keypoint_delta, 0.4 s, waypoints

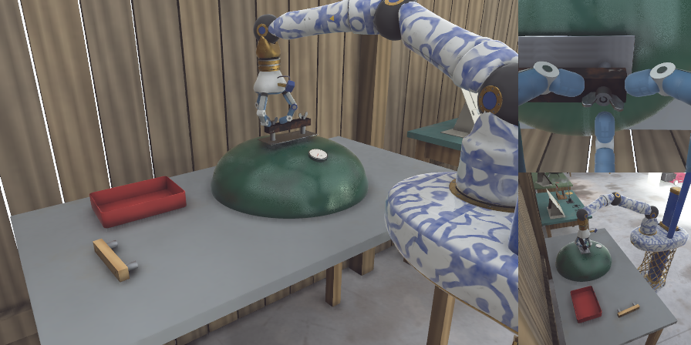R 28 288 1128, 3 100 0, -100 3 -5, 37, tips 0 -27 132, 23 13 132, -22 13 133. Base. Camera 481, -1 36 93, 100 3 0

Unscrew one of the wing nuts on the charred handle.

R500501499484501492518500505t500511500i491495500m510494500 B500500500
